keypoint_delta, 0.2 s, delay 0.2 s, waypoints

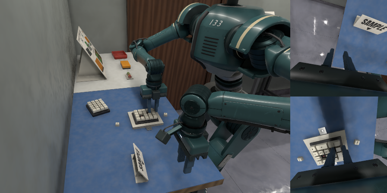R 47 497 744, 1 100 -1, 97 0 26, 22. L 122 433 377, 0 100 0, -26 0 97, 30. Base. Camera 540, 1 50 87, 100 -3 0

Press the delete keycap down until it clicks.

R500492500521500506479500494 L499500500502500501502500501 B500500500
